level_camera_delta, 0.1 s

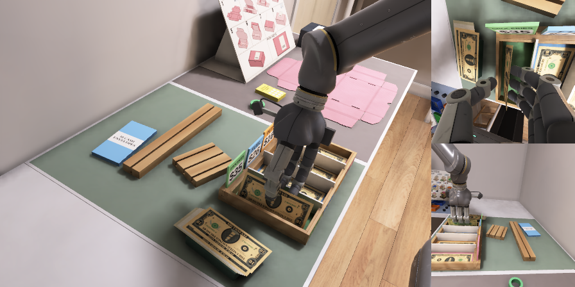R 176 524 563, -18 95 -27, 52 33 79, 25, tips 0 -25 176, 30 22 178, 0 23 178, -30 21 178. Camera 602, 6 60 79, 100 -10 0

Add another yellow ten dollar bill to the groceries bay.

R500500500500500500537t500480500i500521500m500520500r500521500
